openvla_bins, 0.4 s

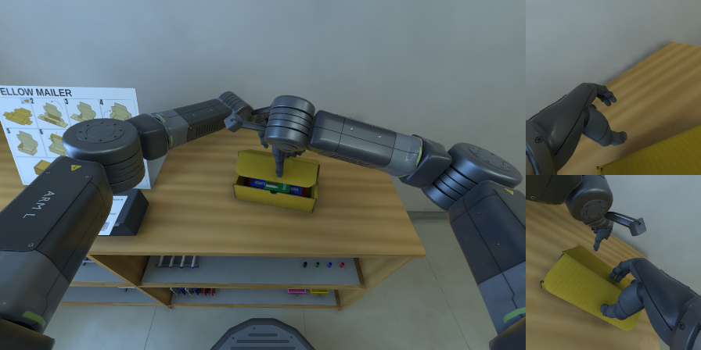R 49 -32 568, 0 65 76, 22 -74 64, 56, tips 15 12 125, 24 82 126, 6 82 125, -10 41 65, -22 39 58. L 19 -133 765, 29 60 75, -22 80 -56, 64, tips 15 -7 124, 23 -86 125, 6 -86 125, -10 -40 66, -21 -39 59. Base. Head 0 47. Camera 572, 0 -66 -75

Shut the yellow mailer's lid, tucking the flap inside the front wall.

129 134 135 157 134 123 147 128 128 128 128 128 128 128 128 128 128 128 128 128 128 128 143 146 123 128 128 128 170 128 128 128 128 128 128 128 128 128 128 128 128 128 128 128 128 128 128 128 128
